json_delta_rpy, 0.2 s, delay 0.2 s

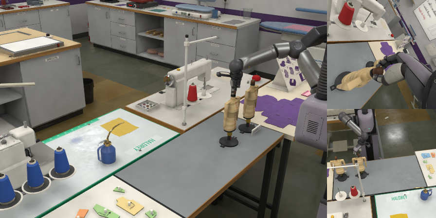R 535 -121 1075, 0 1 -100, 38 -93 -1, 18, tips 12 24 104, 20 53 105, 5 54 105, -8 34 50. Base. Camera -314 1421 1795, 59 -68 -43, -75 -66 0

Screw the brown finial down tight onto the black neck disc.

{"arm": {"position": {"x": 0.7, "y": 0.9, "z": 0.1}, "rotation": {"roll": 0.3, "pitch": 0.1, "yaw": -16.4}, "grip": 0.04, "thumb": {"thumb_x": -1.8, "thumb_y": -11.7, "thumb_z": 5.6}, "index": {"index_x": 0.4, "index_y": 6.5, "index_z": 3.2}, "middle": {"middle_x": 0.4, "middle_y": 6.5, "middle_z": 3.4}}}
